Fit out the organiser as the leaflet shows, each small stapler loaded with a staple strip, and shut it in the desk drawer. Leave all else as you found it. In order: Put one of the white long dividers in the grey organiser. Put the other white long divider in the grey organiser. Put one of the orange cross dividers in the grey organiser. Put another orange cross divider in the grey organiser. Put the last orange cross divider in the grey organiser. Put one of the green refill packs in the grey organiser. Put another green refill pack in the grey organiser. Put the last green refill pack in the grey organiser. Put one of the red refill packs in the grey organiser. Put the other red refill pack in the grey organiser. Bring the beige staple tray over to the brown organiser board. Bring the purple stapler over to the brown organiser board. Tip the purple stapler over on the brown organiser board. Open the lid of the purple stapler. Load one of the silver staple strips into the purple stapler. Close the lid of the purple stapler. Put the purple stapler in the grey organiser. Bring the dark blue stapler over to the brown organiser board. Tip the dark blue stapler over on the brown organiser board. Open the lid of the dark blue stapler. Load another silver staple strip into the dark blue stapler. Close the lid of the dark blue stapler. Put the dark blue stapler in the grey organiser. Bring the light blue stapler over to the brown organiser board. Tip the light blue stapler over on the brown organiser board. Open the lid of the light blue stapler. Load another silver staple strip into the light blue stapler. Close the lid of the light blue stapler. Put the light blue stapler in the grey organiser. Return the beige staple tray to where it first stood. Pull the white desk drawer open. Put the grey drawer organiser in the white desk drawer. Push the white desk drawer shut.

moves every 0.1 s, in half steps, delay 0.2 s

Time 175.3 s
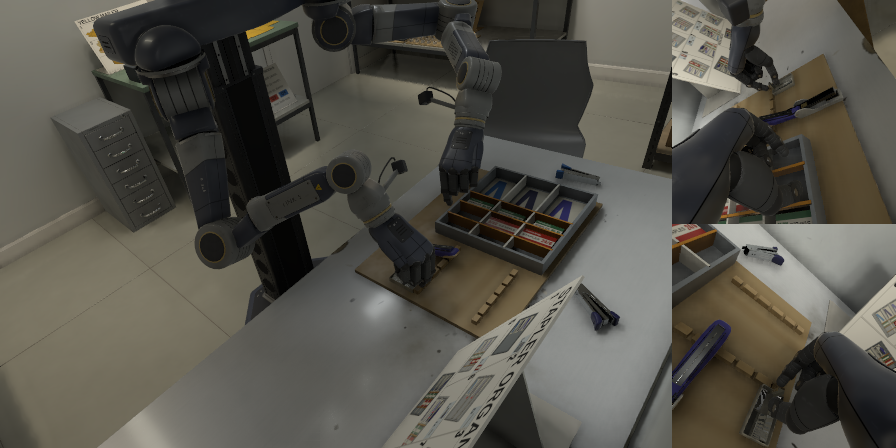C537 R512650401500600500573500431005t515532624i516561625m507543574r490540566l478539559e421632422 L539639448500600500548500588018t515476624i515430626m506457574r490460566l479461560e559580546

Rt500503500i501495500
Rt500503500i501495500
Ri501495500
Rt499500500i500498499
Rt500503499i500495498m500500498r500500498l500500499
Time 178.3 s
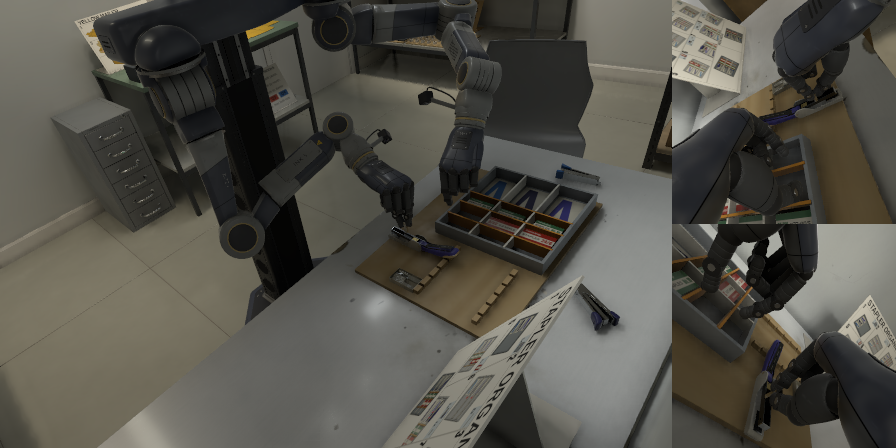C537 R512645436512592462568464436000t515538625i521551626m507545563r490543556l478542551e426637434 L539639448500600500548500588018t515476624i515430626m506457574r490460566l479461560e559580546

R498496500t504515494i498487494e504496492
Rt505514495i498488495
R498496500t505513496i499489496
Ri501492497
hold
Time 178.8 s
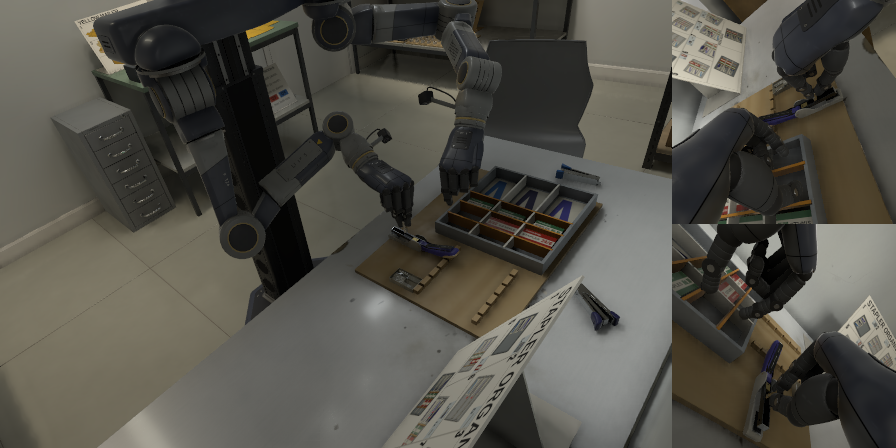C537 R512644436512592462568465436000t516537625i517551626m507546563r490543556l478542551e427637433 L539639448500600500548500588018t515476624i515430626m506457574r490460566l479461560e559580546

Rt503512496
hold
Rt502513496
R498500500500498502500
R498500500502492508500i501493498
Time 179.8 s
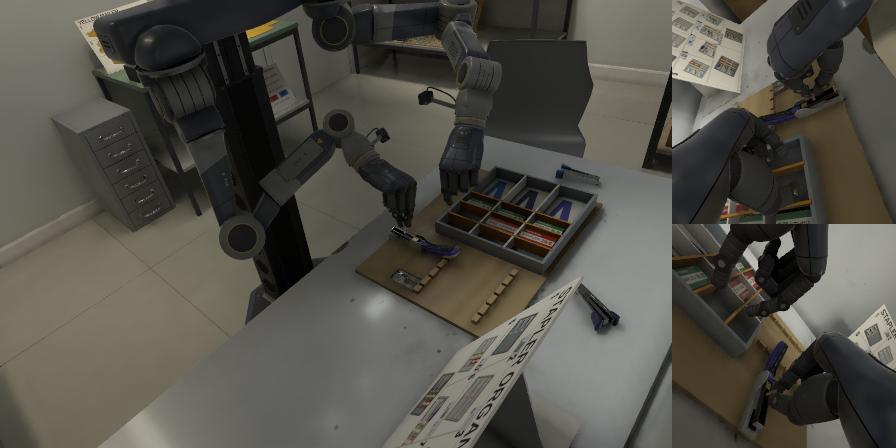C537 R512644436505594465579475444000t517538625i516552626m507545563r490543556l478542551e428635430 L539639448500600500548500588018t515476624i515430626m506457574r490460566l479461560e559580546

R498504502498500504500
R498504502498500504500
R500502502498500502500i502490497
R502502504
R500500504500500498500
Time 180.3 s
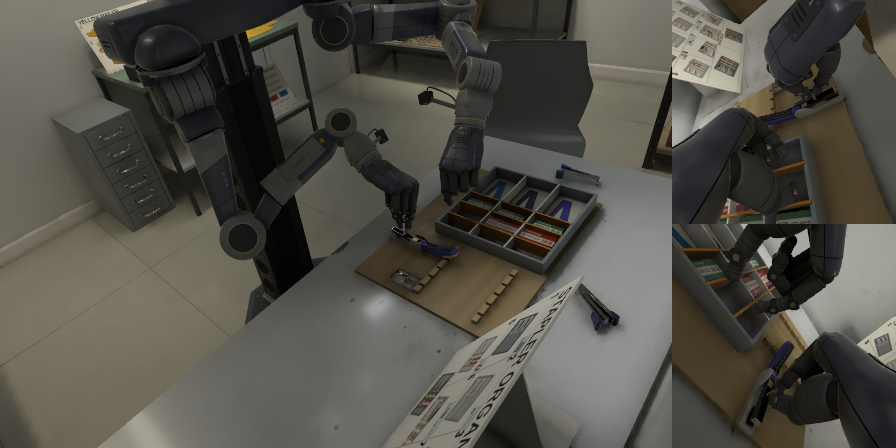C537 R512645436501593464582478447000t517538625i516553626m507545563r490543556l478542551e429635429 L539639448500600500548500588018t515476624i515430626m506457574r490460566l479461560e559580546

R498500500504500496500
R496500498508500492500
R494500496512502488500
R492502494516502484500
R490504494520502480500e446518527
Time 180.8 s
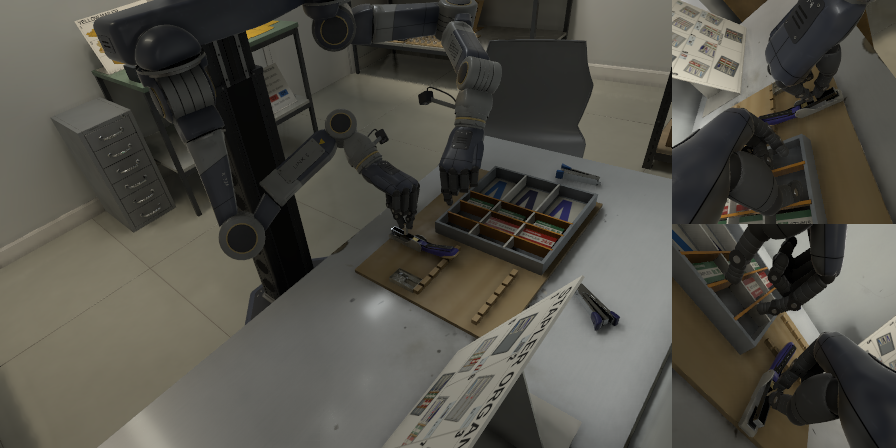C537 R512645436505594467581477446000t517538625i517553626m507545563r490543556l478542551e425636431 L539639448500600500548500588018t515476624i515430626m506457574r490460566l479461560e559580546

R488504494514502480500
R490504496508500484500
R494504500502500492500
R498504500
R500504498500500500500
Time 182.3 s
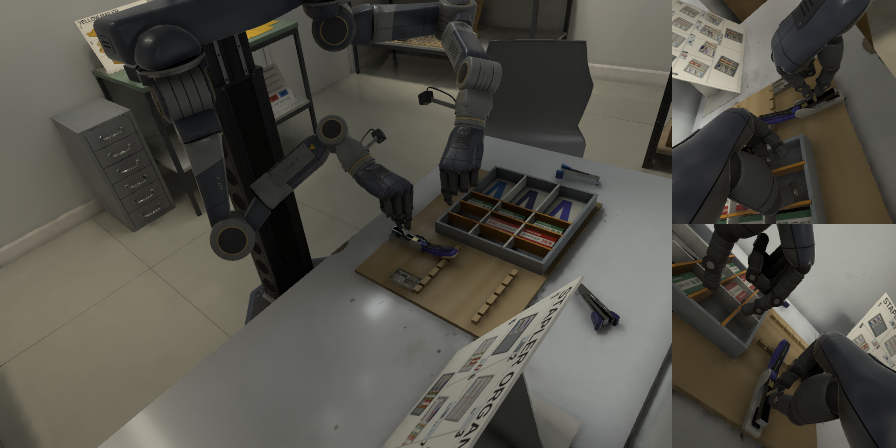C537 R511645436510594467572470438000t516538625i517553626m507545563r490543556l478542551e425637434 L539639448500600500548500588018t515476624i515430626m506457574r490460566l479461560e559580546

hold
R500500500
R498500500502500496500t501511496
R496502498508500490500
R492502496514500486500
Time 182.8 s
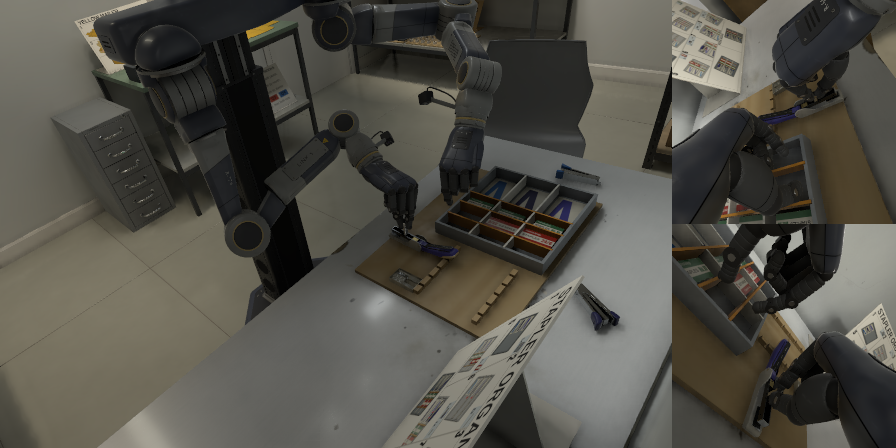C537 R512646436504592460574470440000t516538625i517553626m507545563r490543556l478542551e429636433 L539639448500600500548500588018t515476624i515430626m506457574r490460566l479461560e559580546

R492502494516502484500
R492504494516502486500
R492504496514502486500e462510520
R492504496514502486500e458512527
R490506496512500484500e451516547
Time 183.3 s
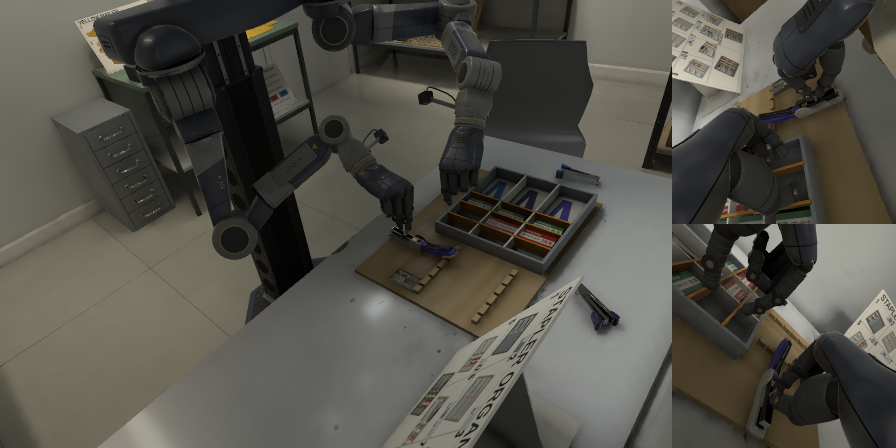C537 R511646436516595472569469435000t516539624i517553626m507545563r490543556l478542551e419640438 L539639448500600500548500588018t515476624i515430626m506457574r490460566l479461560e559580546

R490506496508500482500
hold
R498500500500502496500
R500502500
hold
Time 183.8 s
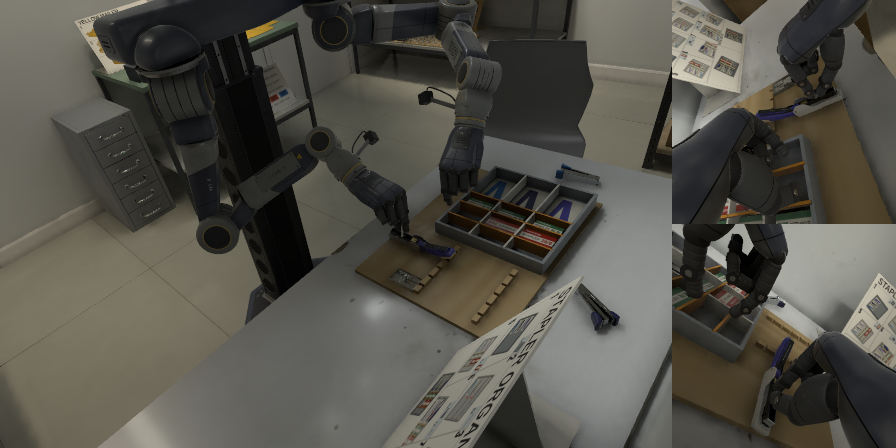C537 R510647435527594479565466432000t516539624i517553626m507545563r490543556l478542551e409643448 L539639448500600500548500588018t515476624i515430626m506457574r490460566l479461560e559580546

hold
R498500500
R498500502
R498498502
R498496502
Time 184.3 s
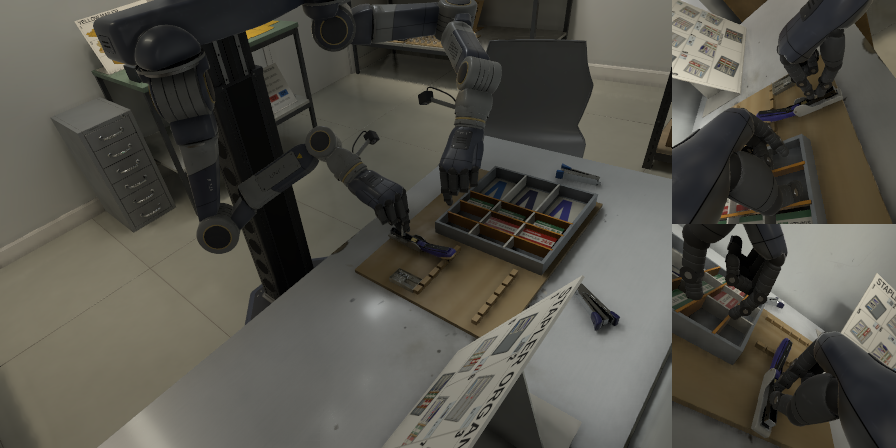C537 R510646435527594478565465432000t516539624i517553626m507545563r490543556l478542551e410643448 L539639448500600500548500588018t515476624i515430626m506457574r490460566l479461560e559580546

R498496502
R498494504
R498492504
R498492504
hold
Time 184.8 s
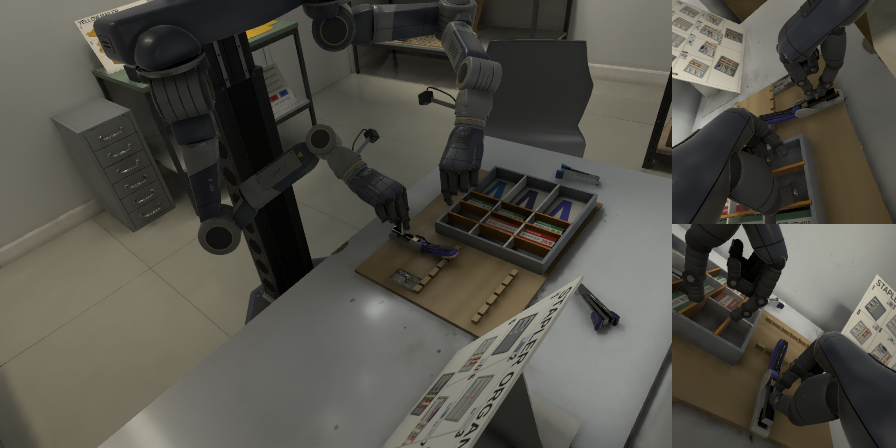C537 R510645436527594478565465432000t516539624i517553626m507545563r490543556l478542551e411642446 L539639448500600500548500588018t515476624i515430626m506457574r490460566l479461560e559580546

hold
hold
R494500498502492496500e478500508
R496498496504486492500
R496496496504486488500
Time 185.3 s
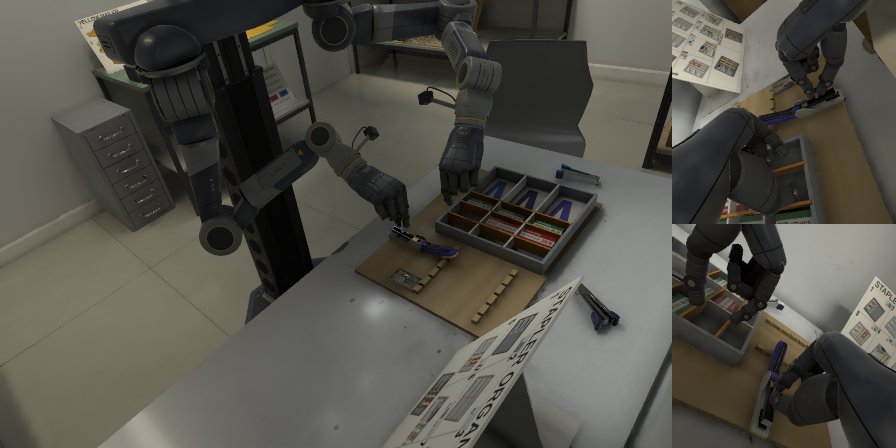C537 R510645436529594480566465433000t516539624i517553626m507545563r490543556l478542551e409642447 L539639448500600500548500588018t515476624i515430626m506457574r490460566l479461560e559580546

R496498498506484488500e461482442
R492502496508478486500
R492502496508474484500
R490502496510474484500
R492500496512474484500
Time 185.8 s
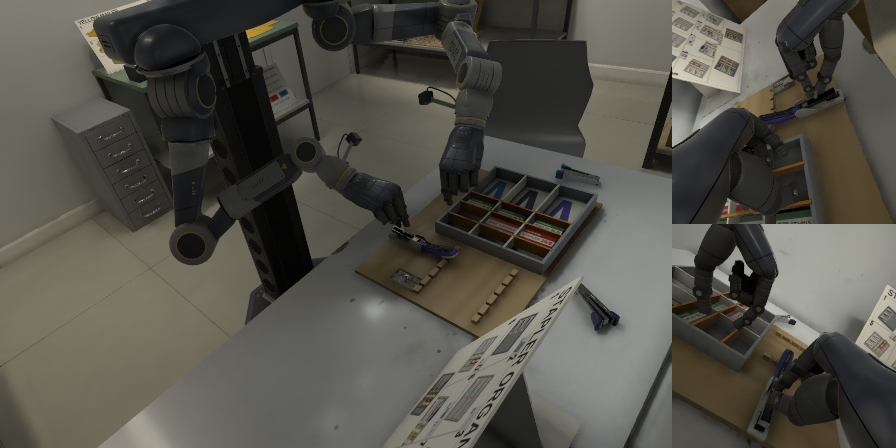C537 R510645436543590491573460444000t516539624i517553626m507546563r490543556l478542551e397635430 L539639448500600500548500588018t515476624i515430626m506457574r490460566l479461560e559580546

R494502494512474484500
R494502494512472486500
R494502494512472486500
R496502492512474484500
R496502494512474484500
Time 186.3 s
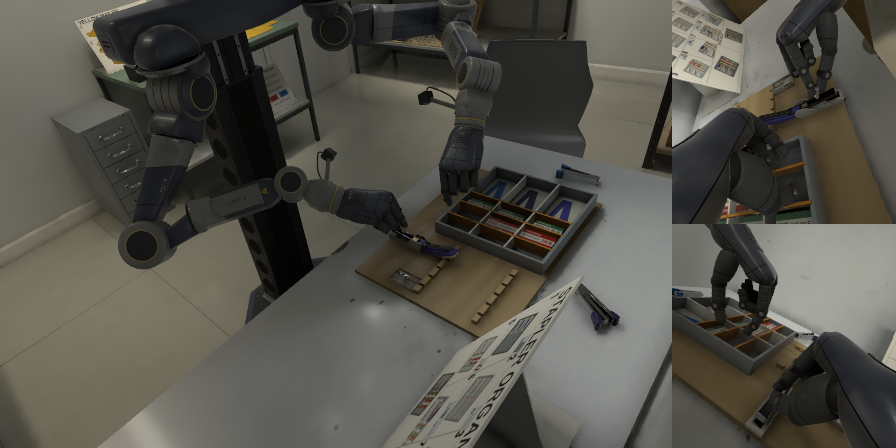C537 R509645435555582514579454459000t516539624i517553626m507545563r490543556l478542551e384622416 L539639448500600500548500588018t515476624i515430626m506457574r490460566l479461560e559580546

R496500496510478488500
hold
R500498500
hold
hold
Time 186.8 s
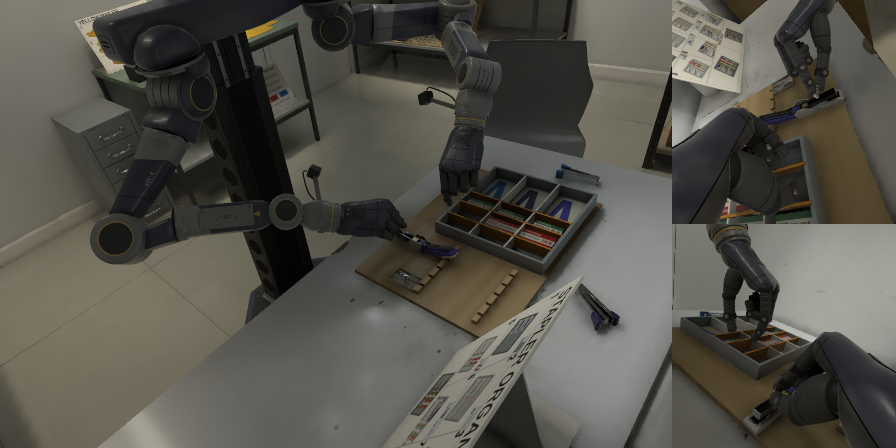C537 R509645434559576528580450467000t516539624i517553626m507545563r490543556l478542551e382614410 L539639448500600500548500588018t515476624i515430626m506457574r490460566l479461560e559580546

R500502502500502502500
R502502504498502504500
hold
hold
hold
R498500502
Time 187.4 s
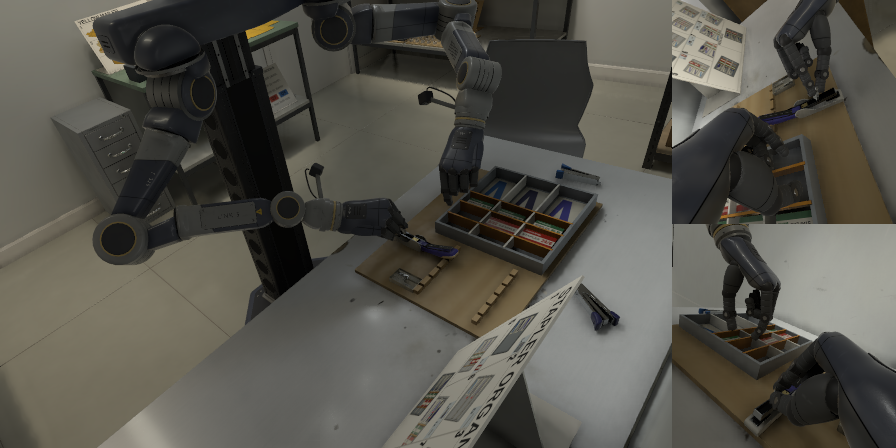C537 R509646434557577526581451467000t516539624i517553626m507545563r490543556l478542551e383614410 L539639448500600500548500588018t515476624i515430626m506457574r490460566l479461560e559580546

R498502502
R498502502500502500500
R498502502500506500500
R498502504500518502500
R498502506498528502500
R498500506498528502500
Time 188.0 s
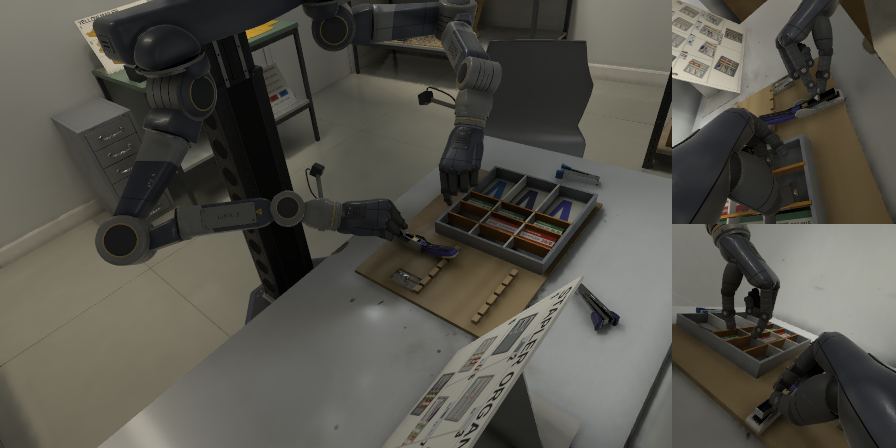C537 R509646435559578523579452461000t516539624i517553626m507545563r490543556l478542551e381619415 L539639448500600500548500588018t515476624i515430626m506457574r490460566l479461560e559580546

R500500506498524502500
R500500506498520502500
R500500504498520502500e512526540
R500502504500526504500e522524528
R502502506502532504500e534524522
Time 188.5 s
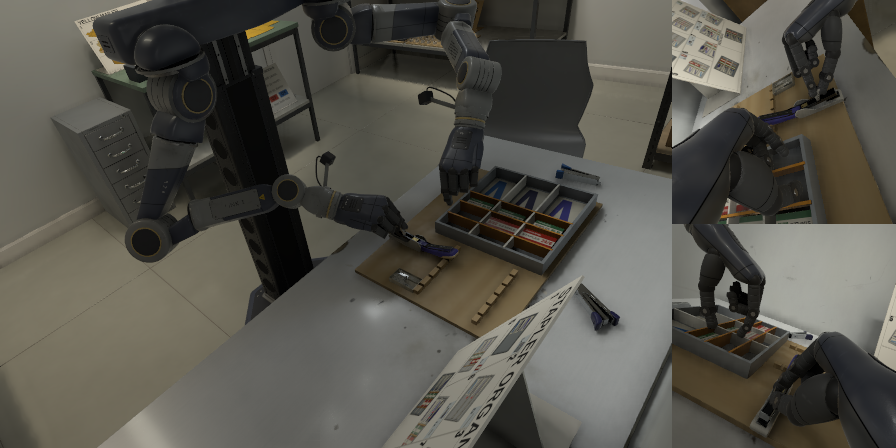C537 R509646435561579507569452445000t516539624i517553626m507545563r490543556l478542551e382632434 L539639448500600500548500588018t515476624i515430626m506457574r490460566l479461560e559580546

R502500506502528506500e536520514
R502500504504520506500e532514508
R500500502502510504500
R498500500500504502500
hold
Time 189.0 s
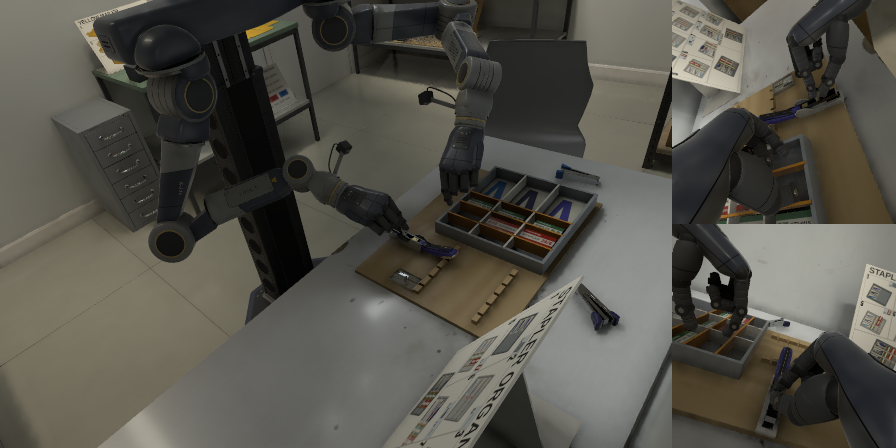C537 R509647436557582496557457431000t516539624i517553626m507545563r490543556l478542551e390636437 L539639448500600500548500588018t515476624i515430626m506457574r490460566l479461560e559580546

hold
R496498504t501505498i500495498e502498490 Lt500501500
R494496506t500499500i500501500e500494482
R492496508t500499500i500502500e500492482
R490498508t500499500i500504501e498492484
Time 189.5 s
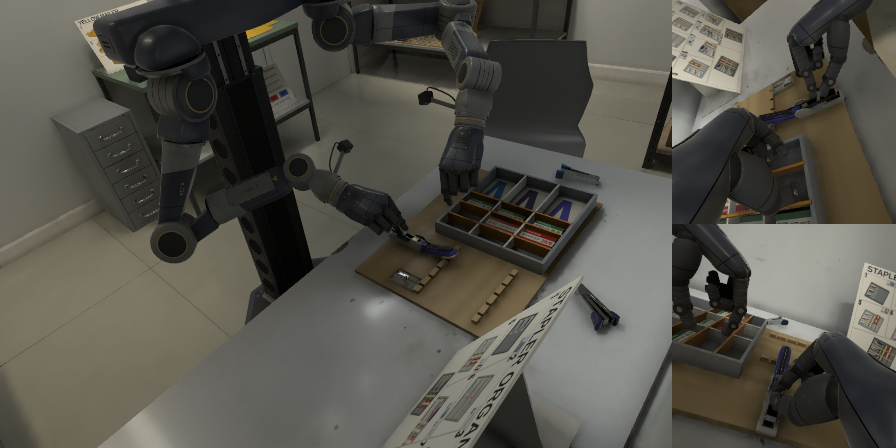C537 R509647436557582496557457430000t516537624i517552626m507545563r490543556l478542551e390636435 L539639448500600500548500588019t515477624i515430626m506457574r490460566l479461560e559580546

R490498508t500498500i499506501e498496488
R492496510t500495499i499512500m500499503r500499502l500500501
R492494508i498511500m500499506r500497503l500500503
R492488506t500498500i499505499r500498506l501498505
R498476500i500500499m500501504r500499504l501499503
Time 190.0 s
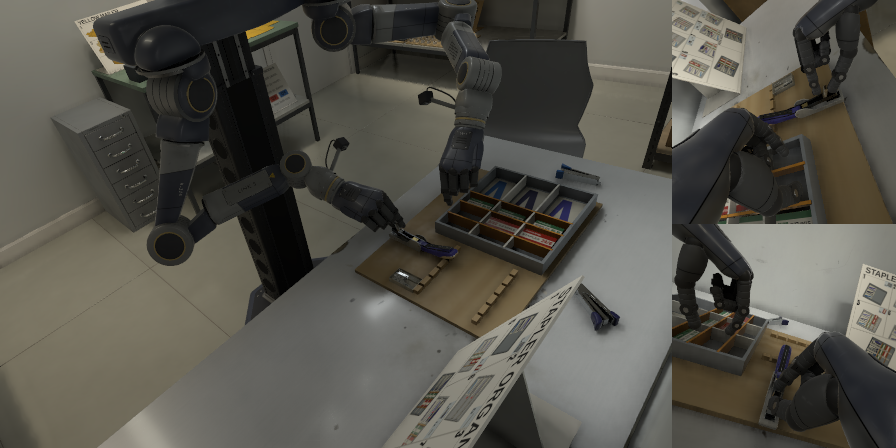C537 R507646438557582496557457430006t515532624i516561626m507544566r490541558l478542552e390634432 L539639448500600500548500588019t515477624i515430626m506457574r490460566l479461560e559580546

R504466496496496500500t500497500i500503499m500500502l501498503
R500476500480480506500t500492500i500509499m500500502r500500502l501498503
R494494508462464512500i499508500m500500502r500500502
R492502512452456515500m500500502r500500502l500500502
R492504512452456517500t500498500m499500502r500500502 L494500494500502498500
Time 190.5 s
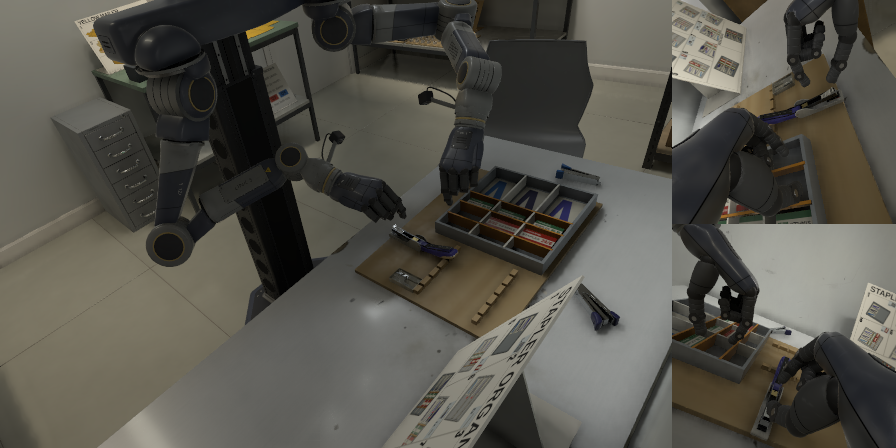C537 R507641439554584492569450447017t515525624i516569625m507545571r490540563l479538558e390632427 L539639448500600500548500588019t515477624i515430626m506457574r490460566l479461560e559580546

R492502512452456515500r500500502 L481502458496512494500
R492502512452454515500m500500502 L467504418492524490500e503502416
R490504512452454517500 L459504403490530486500
R490504512452456515500m500499501 L459504403490528486500
R490504514452456515500m500499501 L463508418490524488500
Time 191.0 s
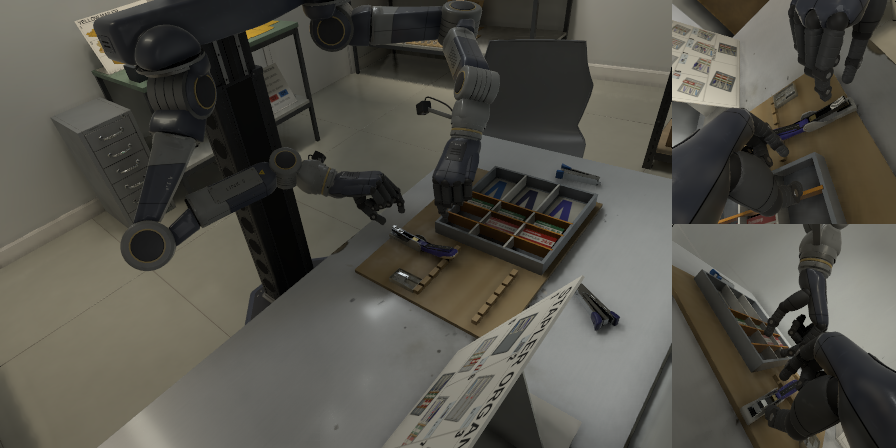C537 R504642441548584474587451506019t515523624i515571625m506544573r490540566l479539559e393616406 L533640433506600494561500579019t515477624i515430626m506457574r490460566l479461560e559581530

R490504514454456517500 L471512438492520490500e483508436
R490504512454456517500 L484518468494512494500
R492506512454456515500 L496520490
R492508512458460515500 L500514502
R492512510464468512500
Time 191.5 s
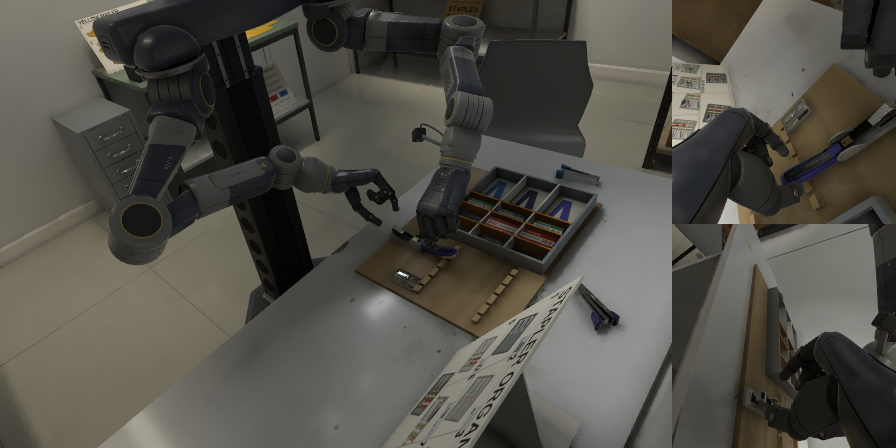C537 R502643443552575459578479559019t515523624i515571625m506543574r490540566l479539559e406592390 L527644418512599488572500569019t515477624i515430626m506457574r490460566l479461560e555584516

R494518506480482506500
R496522502494494502500
R498514502
R498504502
hold
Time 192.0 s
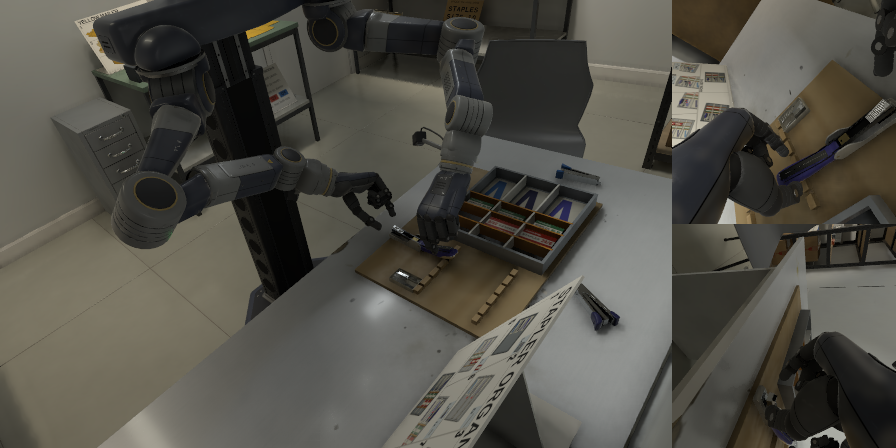C537 R501647445554571454568495573019t515523624i515571625m506543574r490540566l479539559e413586388 L528645418512598487572500569019t515477624i515430626m506457574r490460566l479461560e555584516

hold
R492500480
R488502462
R492502468
R500502484
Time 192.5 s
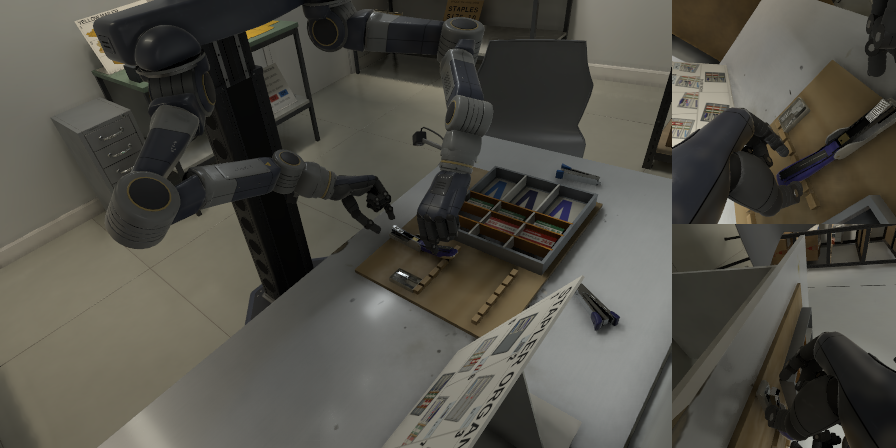C537 R500648440554571454568495573019t515523624i515571625m506543574r490540566l479539559e408584388 L528645418512598487572500569019t515477624i515430626m506457574r490460566l479461560e555584516

R506502492
R506500494
R504500496
R504500500
R500496510
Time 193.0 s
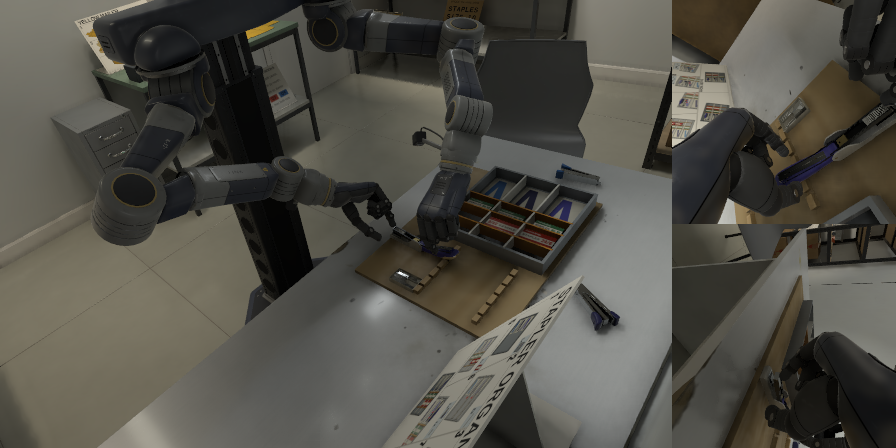C537 R501648437554571455568495573019t515523624i515570625m506543574r490540566l479539559e407582388 L528645418512598487572500569019t515477624i515430626m506457574r490460566l479461560e555584516

R498492522
R498494536
R500498540
R502500526
R500500510
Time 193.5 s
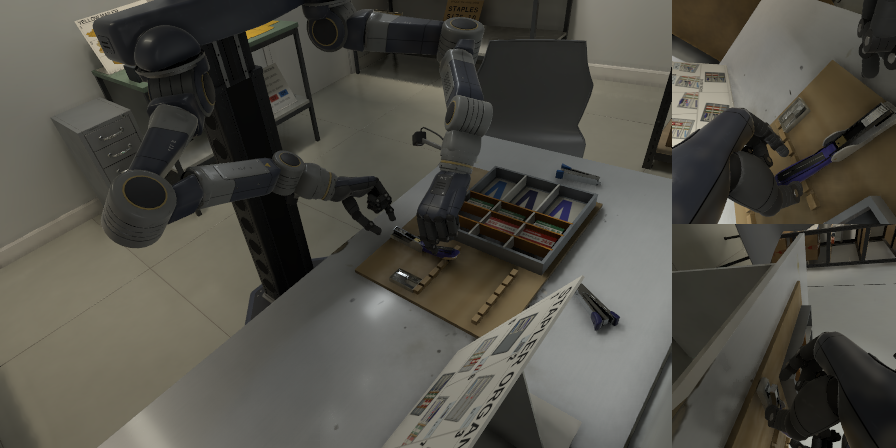C537 R501647443554571455568495573019t515523624i515571625m506543574r490540566l479539559e412585388 L528645418512598487572500569019t515477624i515430626m506457574r490460566l479461560e555584516

Re506496500
hold
hold
R508504496 L502504498
R516510490 L506508496
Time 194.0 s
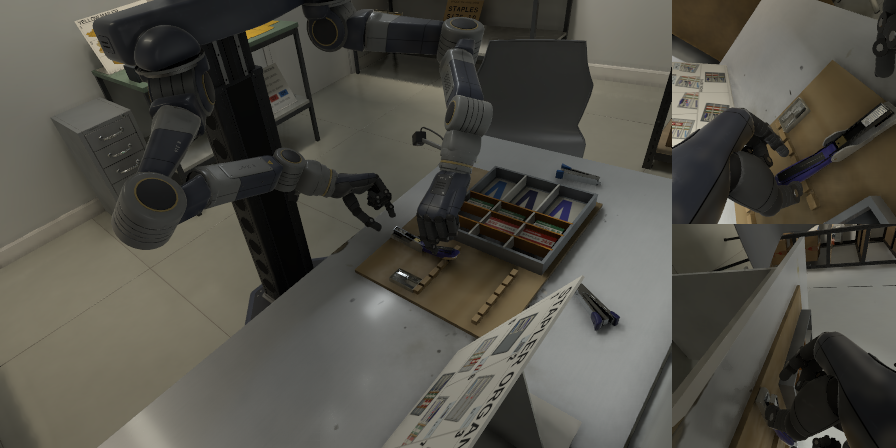C537 R501647445554571454568495573019t515523624i515571625m506543574r490540566l479539559e413586388 L528645418512598487572500569019t515477624i515430626m506457574r490460566l479461560e555584516

R518512488500502500500 L506508496
R516514488 L506510496
R514518490 L504518496
R510522494 L502524498
R504516498 L500518500
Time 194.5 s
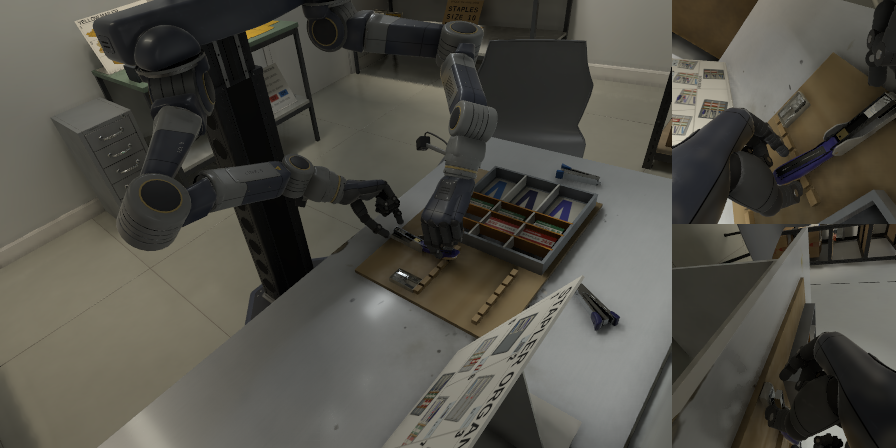C537 R506651441554571454569495572019t515523624i515571625m506543574r490540566l479539559e415587389 L529648417512598487572500569019t515477624i515430626m506457574r490460566l479461560e554587515

hold
Li500499500
Rt501504500i500496500 Lt500496500i500504500
Ri500495500 Lt500495500i500505500
Rt501505500i500495500 Li500505500
Rt501505500i500495500 Lt500496500i500506500
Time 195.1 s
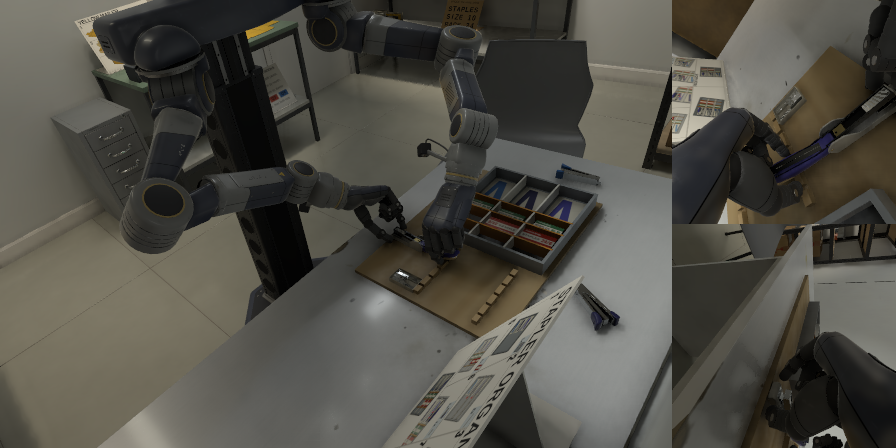C537 R506653441554571454569495572017t514524624i515569625m506543574r490540566l479539559e415589389 L529651416512598487572500569016t515475624i515431626m506457574r490460566l479461560e554588514

Ri500495500 Lt500496500i500507500
Rt501505500i501494500 Lt500496500i500507499
Rt501502500i500499500 Lt501500500i501505499
Rt501505499i500495499m500500499 Lt500496499i501507498m500500499r500500499l500500499
Rt502507498i501493498m500500497r500501498l501501498 Lt501492498i502510498m500500497r500500497l500500497
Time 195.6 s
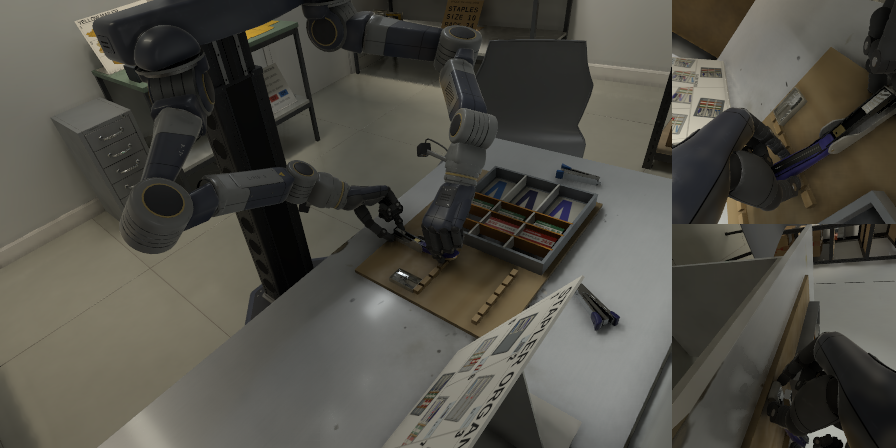C537 R506653441554571454569495572011t514527625i515563626m506543574r490540566l479539559e415589389 L529650416512598487572500569010t515471625i515436626m506457574r490460566l479461560e554588514

Rt501505499i501495499r500500497 Li501509498l501500497
Rm500500497r500500497l500500497 Lm500500497r500500497
Rm500500497r500500497l500500498 Li501509497m500500497r500500497l501499497
Rm500500497r500501498l500501498 Lm500500497r500500497
L500498504502500500500t501490497i502510497m500500497r500500497l500500498
L500488506504500502500t501487496i502514496m500500497r500499497l500499498
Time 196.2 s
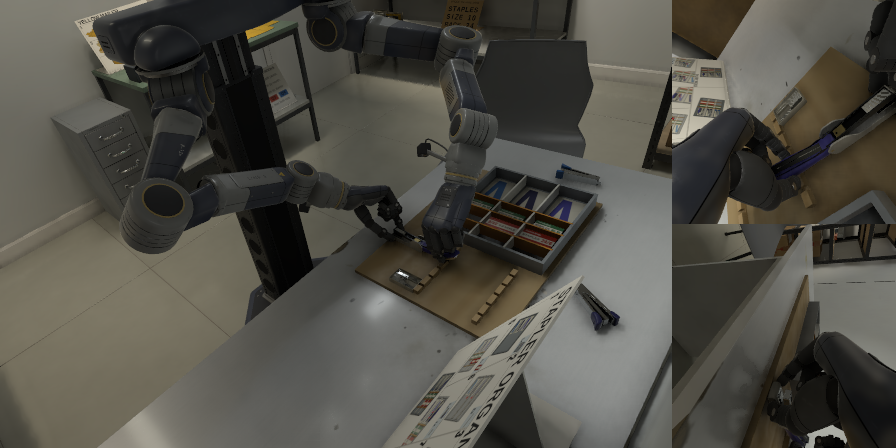C537 R506653441554571454569495572010t514528625i516562626m507544570r490540561l479540556e415589389 L529650416512598487572500569009t515471624i515437626m506456570r490460561l479461555e554588514

L496474508506502506500t501488497i502512497m500500497
L492466510508502508500t500493498i501509498m500500497l500499498
L488466512510500508500t500494499i501507498m500499498r499499499l500499499e504476494
Rt501506498i500495498m500500499r500501499 L484468516510500510500r499498500
Ri500496499 L480468520512500512500t502494499m500500501r500499500l500500501
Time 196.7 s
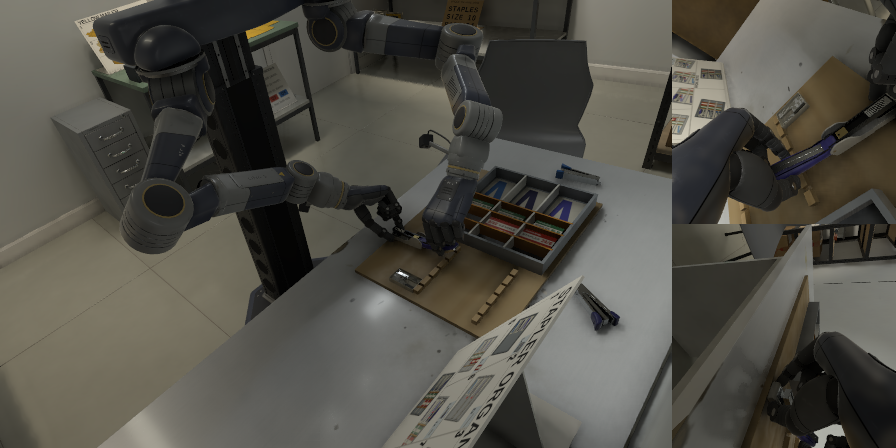C537 R506653441554571454569495572010t514528625i516562626m507544568r490541561l479541555e415589389 L529645418507599492572500569009t514470624i515437626m506456565r490459558l479459552e555585514

Ri501495498l500500499 L476472524512500512500t503493498
Rt501505499i500496498 L474478528512500512500
Rt501504500i500496499 L472486530514500512500t501492498r500500501
L470494532514500512500t500491498i501508498e502494504
L470502530512500512500t500493498i501507498
